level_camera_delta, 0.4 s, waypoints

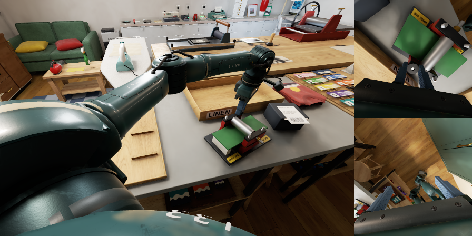R 463 236 -105, -1 100 -1, -16 -1 -99, 110. L 259 381 471, -1 100 0, -64 -1 -77, 29. Base. Head 41 42. Camera 1330, 0 67 74, 100 0 0

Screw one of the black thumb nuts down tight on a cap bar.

R500500501 L501499503499597500494 B500500500
